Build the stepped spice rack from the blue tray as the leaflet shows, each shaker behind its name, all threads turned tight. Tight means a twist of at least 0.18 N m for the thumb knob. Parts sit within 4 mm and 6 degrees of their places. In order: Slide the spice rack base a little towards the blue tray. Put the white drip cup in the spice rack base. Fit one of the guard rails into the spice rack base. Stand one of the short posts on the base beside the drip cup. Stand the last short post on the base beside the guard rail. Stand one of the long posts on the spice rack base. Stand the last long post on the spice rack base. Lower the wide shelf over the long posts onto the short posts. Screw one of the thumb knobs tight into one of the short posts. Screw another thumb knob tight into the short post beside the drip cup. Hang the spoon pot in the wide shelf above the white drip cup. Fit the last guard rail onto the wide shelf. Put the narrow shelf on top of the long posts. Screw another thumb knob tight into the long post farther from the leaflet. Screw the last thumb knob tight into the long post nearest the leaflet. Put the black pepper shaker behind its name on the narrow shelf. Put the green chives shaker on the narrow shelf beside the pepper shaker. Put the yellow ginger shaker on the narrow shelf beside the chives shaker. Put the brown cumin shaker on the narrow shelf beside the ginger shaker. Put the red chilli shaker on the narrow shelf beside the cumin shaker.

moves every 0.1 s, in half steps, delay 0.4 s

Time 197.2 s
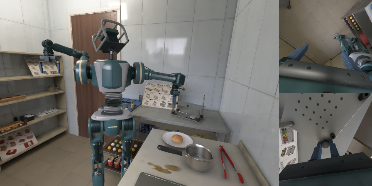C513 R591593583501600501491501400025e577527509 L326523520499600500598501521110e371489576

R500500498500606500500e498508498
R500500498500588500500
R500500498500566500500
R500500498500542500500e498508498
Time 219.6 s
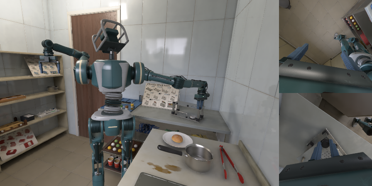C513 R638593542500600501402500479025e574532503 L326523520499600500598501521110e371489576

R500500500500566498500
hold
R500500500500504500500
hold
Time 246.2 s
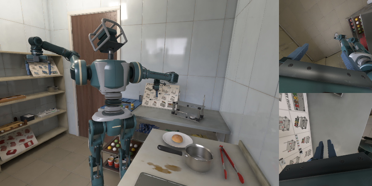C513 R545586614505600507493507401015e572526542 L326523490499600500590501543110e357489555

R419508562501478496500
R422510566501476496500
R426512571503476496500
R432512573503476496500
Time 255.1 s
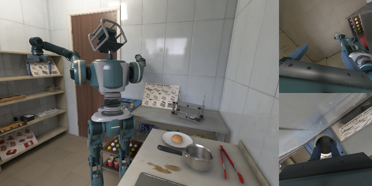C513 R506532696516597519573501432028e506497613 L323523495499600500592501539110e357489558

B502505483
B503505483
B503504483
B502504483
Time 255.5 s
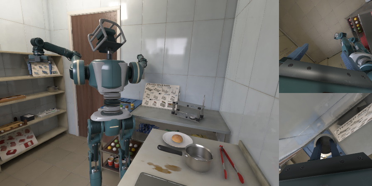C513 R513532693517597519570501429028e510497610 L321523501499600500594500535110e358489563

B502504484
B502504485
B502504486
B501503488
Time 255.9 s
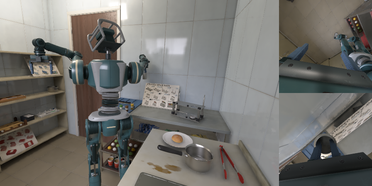C513 R520532690518597518566501425028e513497607 L319523508500600500595500530110e359489568

B501503490
B501502491
B501502493
B501501495
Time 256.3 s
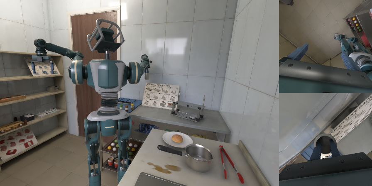C513 R526532686519597517563501422028e515497604 L317523513500600500597500526110e360489571

hold
hold
B500501498
B500501496
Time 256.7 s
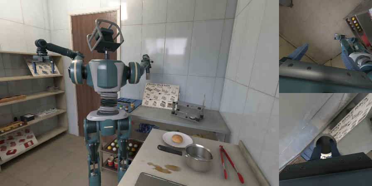C513 R529532685519597517561501421028e516497603 L317523516499600500597501524110e360489573

B501502494
B501502492
B502503489
B502503488
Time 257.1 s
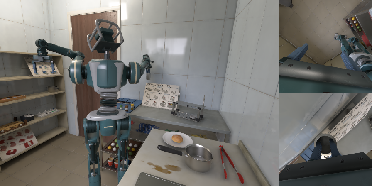C513 R530532684519597516561501421028e517497602 L316523517499600500597500523110e360489574

B502503487
B502503486
B502504484
B502505483
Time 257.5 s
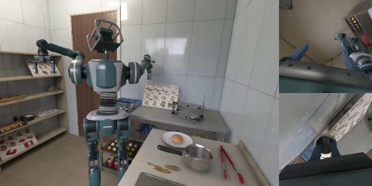C513 R534532682520597516559501419028e518497600 L316523521499600500598501520110e361489577

B502505483
B502504483
B502504483
B502504483
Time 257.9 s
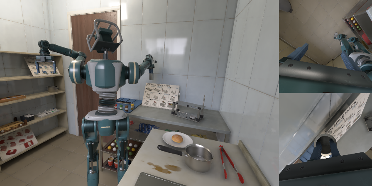C513 R540532678521597515555501416028e521497597 L315523527499600500599501516110e363489581

B502504483
B502504484
B502504486
B502504487
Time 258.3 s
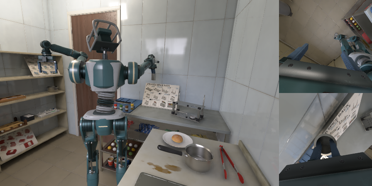C513 R547532673521597514550501414028e523497593 L314523534499600500599501511110e365489585

B502503488
B501503490
B501502492
B501502493
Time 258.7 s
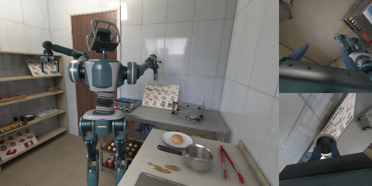C513 R553532668522597513546501411028e525497590 L313523541499600500600500506110e366489589

B501501495
hold
B501501494
B503505479
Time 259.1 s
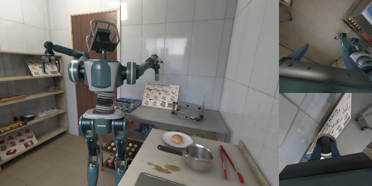C513 R555532665522597512544501410028e526497588 L313523544500600500600500504110e367489591

B505510461
B507514449
B507514448
B506511457
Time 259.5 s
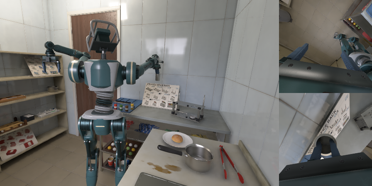C513 R559532662523597512542501409028e528497586 L313523547499600500600501501110e369489593

B504506475
hold
hold
hold
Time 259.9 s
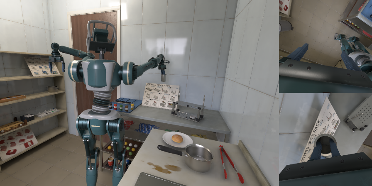C513 R574532645524597508528501404028e532497574 L315523567500600500599500486110e376489604

hold
hold
hold
R505502491
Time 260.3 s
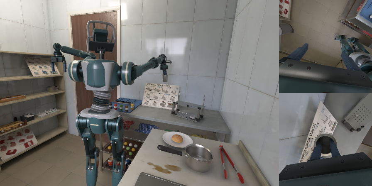C513 R576532644524597508527501404028e533497573 L315523569500600500599500485110e377489606

R515504478500498500500
R530508458500496500500
R541514439500494500500
R546518426500494500500
R549518422500494502500
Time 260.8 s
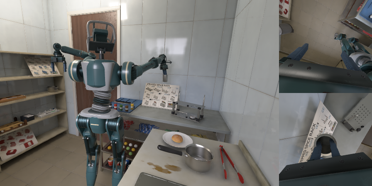C513 R576533643524597508527501404028e536497570 L315523569500600500599500485110e377489606

R549518422500494502500
R551518424500492500500
R551518422500492500500
R551518422500494500500e528516431
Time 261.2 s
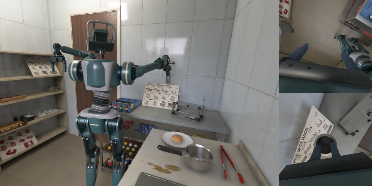C513 R585536629524597509531501405028e550500553 L315523569500600500599500485110e377489606

R549518422500494502500e521516432
R549518422500494502500
R551520422500494500500
R550522426500494498500
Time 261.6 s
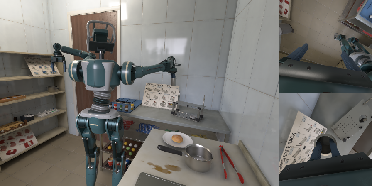C513 R598540610524596511536502407028e558504536 L315523569500600500599500485110e377489606

R546532430498494500500
R544542431498494500500
R543548433500494500500
R543550435500494500500
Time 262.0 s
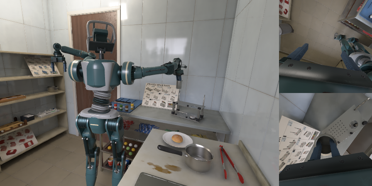C513 R607544596523596512540502408028e561509523 L315523569500600500599500485110e377489606

R543552435500494500500
R541554435500494500500
R541554435500496500500
R541552435500496500500
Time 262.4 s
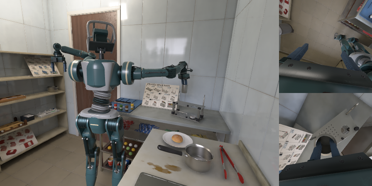C513 R617553581523596513545501411028e561515513 L315523569500600500599500485110e377489606

R539552439500494500500
R533550448
R523540463500496498500
R515526478
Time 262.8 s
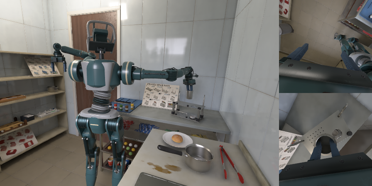C513 R626565567522596514548501412028e561519506 L315523569500600500599500485110e377489606

R507512491
hold
R500498500
hold
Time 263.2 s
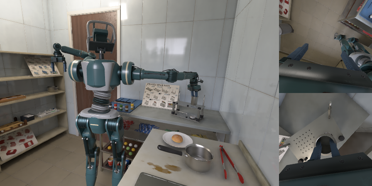C513 R633575557523596515551501414028e560520503 L315523569500600500599500485110e377489606

hold
hold
R498500502
hold
hold
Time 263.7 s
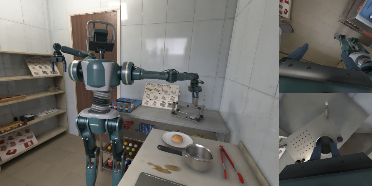C513 R633576557523596515551501414028e561520503 L315523569500600500599501485110e377489606

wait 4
R500502502
R501504504500500502500
R503508506
R501512506
R500514502498498500500
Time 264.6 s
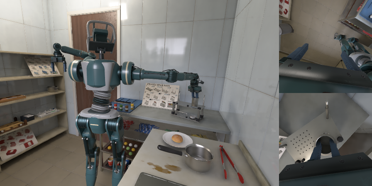C513 R633576557523596515551501414028e560520503 L315523569500600500599501485110e377489606

R500512500
R500510500500500500500
R500506500
hold
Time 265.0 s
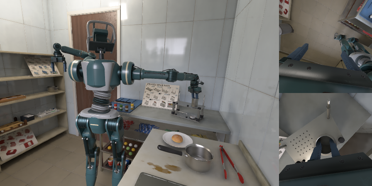C513 R633579558522597514552501414028e561520506 L315523569500600500599500485110e377489606

hold
R500506500
R500514500
R500526500
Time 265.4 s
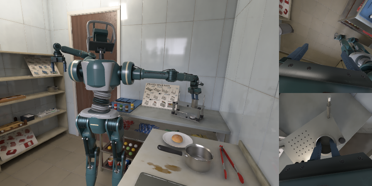C513 R633580558522597514551501414028e561520506 L315523569500600500599501485110e377489606

R500536500
R500542500
R500542500
R500540500
R500538500
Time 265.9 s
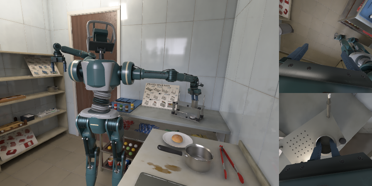C513 R633584558522597514551501414028e561520507 L315523569500600500599500485110e377489606

R500532500
R500524498
R500516500
R500508500
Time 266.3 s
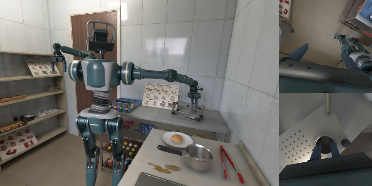C513 R633593558522597514551501414028e561520511 L315523569500600500599500485110e377489606

R500502500
R500502500
hold
hold
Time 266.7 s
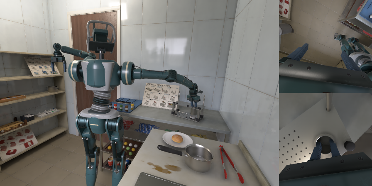C513 R633598558522597514551501414028e561520512 L315523569500600500599500485110e377489606

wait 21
R500502500500500500490
R500502500500500500490
R500502500500500500490
hold
R500498500
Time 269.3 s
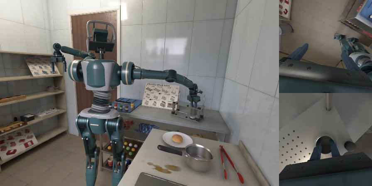C513 R633598558522597514551501414024e561520513 L315523569500600500599500485110e377489606

R498490500
R496480499
R490468497
R480458499500496500500
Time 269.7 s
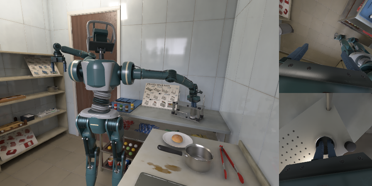C513 R633598558522597514551501414014e561520512 L315523569500600500599500485110e377489606

R463454507498488502500
R445456517495482503500
R428470527494474503500
R415484533494468503500
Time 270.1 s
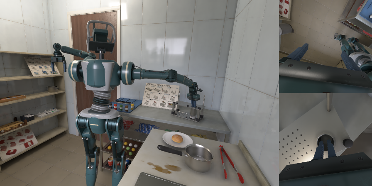C513 R631592558522597515552501415014e561520506 L315523569499600500599501485110e377489606

R406494536493464505500
R404500537495464505500
R402504539495464505500e495506489
R402504537495464505500e499508496
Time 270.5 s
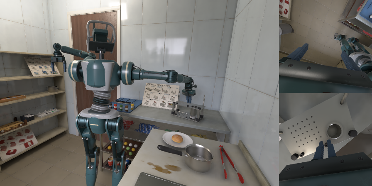C513 R616585563518597514567499426014e559521498 L315523569499600500599501485110e377489606

R402506537497464506500
R402510537497464506500
R404512537497464506500
R404516537497464506500
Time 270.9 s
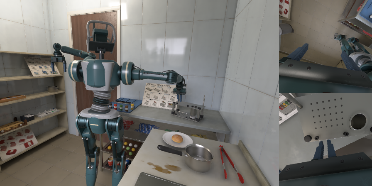C513 R596585571511598514584498446014e559522495 L315523569499600500599501485110e377489606

R404516537499464506500
R404516537499462506500
R404516537499462504500
R404516537501464504500
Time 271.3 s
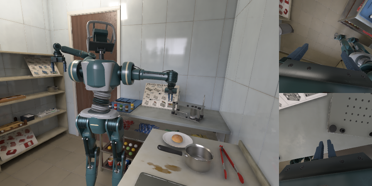C513 R575587579505599514596500471014e559521498 L315523569499600500599501485110e377489606

R404516537501464506500
R404516537501464506500
R404516537503464505500e504494561
R404516537503464505500e501492565
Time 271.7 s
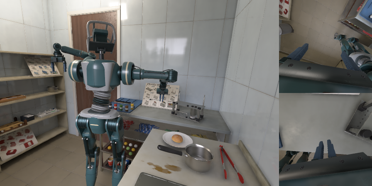C513 R554591587498599515600502499014e561520506 L315523569500600500599501485110e377489606

R404514535503464505500e496492572
R404514535503466505500e494496576
R404516537505464505500e490500577
R404516537505464505500e483500578
